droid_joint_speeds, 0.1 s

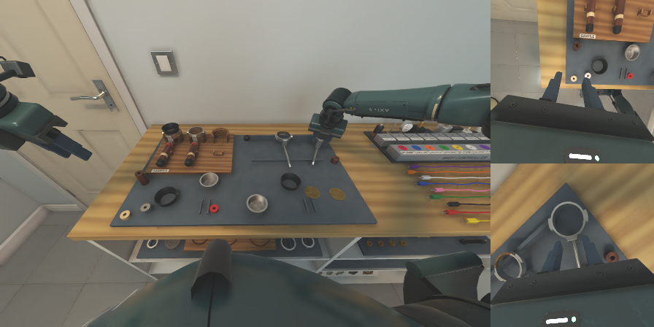R joints 106 49 -124 82 -101 61 73, 597 -386 66, 35 -24 -90, -57 -82 -1, 39. L joints 122 74 -102 116 -81 87 25, 429 316 226, 29 -9 -95, -30 -95 0, 39. Torso joints 385. Base. Camera 111 -12 456, 71 -10 -70, -14 -99 0

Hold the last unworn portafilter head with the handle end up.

[-0.17, -0.05, 0.00, -0.13, -0.04, -0.14, 0.00, 0.65, 0.00, 0.00, 0.00, 0.00, 0.00, 0.00, 0.01, 0.65, 0.000, 0.000, 0.000, 0.00]
